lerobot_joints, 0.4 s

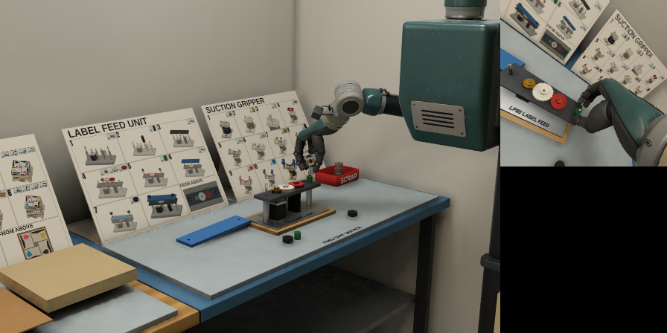R joints 35 48 -46 114 29 -76 51, 537 -170 139, 1 0 -100, 100 -1 1, 23, tips 15 28 124, 23 66 125, 7 66 125, -10 41 58, -22 41 52. Torso joints 769. Base. Camera -529 1175 597, 67 -70 -26, -72 -69 0
{"j1.pos": 35.4, "j2.pos": 48.3, "j3.pos": -46.4, "j4.pos": 114.3, "j5.pos": 29.5, "j6.pos": -76.1, "j7.pos": 50.9, "grip.pos": 24, "thumb_x.pos": 14.9, "thumb_y.pos": 28.0, "thumb_z.pos": 124.2, "index_x.pos": 23.4, "index_y.pos": 66.1, "index_z.pos": 124.9, "middle_x.pos": 6.5, "middle_y.pos": 66.1, "middle_z.pos": 125.5, "ring_x.pos": -10.0, "ring_y.pos": 41.3, "ring_z.pos": 57.9, "little_x.pos": -22.3, "little_y.pos": 41.0, "little_z.pos": 52.5, "t1.pos": 769.0, "forward.pos": 0.0, "left.pos": 0.0, "turn_left.pos": 0.0}

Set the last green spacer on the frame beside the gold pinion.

{"j1.pos": 35.3, "j2.pos": 39.8, "j3.pos": -51.1, "j4.pos": 122.7, "j5.pos": 21.4, "j6.pos": -89.1, "j7.pos": 58.4, "grip.pos": 28, "thumb_x.pos": 15.0, "thumb_y.pos": 26.1, "thumb_z.pos": 123.9, "index_x.pos": 23.5, "index_y.pos": 67.5, "index_z.pos": 125.2, "middle_x.pos": 6.5, "middle_y.pos": 67.9, "middle_z.pos": 125.3, "ring_x.pos": -10.0, "ring_y.pos": 40.6, "ring_z.pos": 64.3, "little_x.pos": -21.6, "little_y.pos": 39.8, "little_z.pos": 57.5, "t1.pos": 768.9, "forward.pos": -0.1, "left.pos": 0.0, "turn_left.pos": 0.0}
